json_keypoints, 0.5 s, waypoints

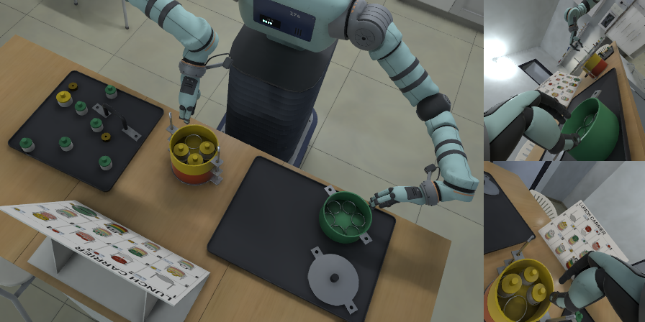R 548 -94 204, 4 -1 -100, 99 13 4, 9, tips 13 24 104, 13 54 105, 5 37 59. L 507 442 91, 27 -44 -86, -46 73 -51, 27, tips 13 -20 104, 18 -59 105, 4 -59 105. Base. Camera 1118 222 1125, -48 -13 -87, -40 91 8
{"right": {"points": [542.6, -92.5, 323.7, 533.4, -95.7, 203.2, 562.1, -91.9, 204.4], "thumb": [13.0, 24.2, 104.4], "index": [12.7, 54.5, 105.2], "middle": [5.0, 37.2, 58.9]}, "left": {"points": [474.4, 493.8, 194.3, 496.3, 458.5, 79.4, 517.5, 424.7, 103.2], "thumb": [12.9, -20.1, 104.1], "index": [18.1, -58.9, 105.1], "middle": [3.7, -59.5, 104.9]}, "base": [0.0, 0.0, 0.000]}

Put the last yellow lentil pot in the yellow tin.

{"right": {"points": [545.5, -285.4, 309.4, 528.7, -283.2, 189.1, 566.1, -289.3, 189.7], "thumb": [13.0, 18.3, 104.4], "index": [12.8, 60.3, 105.2], "middle": [5.2, 36.3, 62.2]}, "left": {"points": [474.6, 493.6, 194.4, 496.4, 458.5, 79.3, 517.7, 424.5, 103.2], "thumb": [13.0, -19.8, 104.2], "index": [18.1, -59.0, 105.0], "middle": [3.8, -59.5, 104.9]}, "base": [-0.1, -0.1, 0.000]}
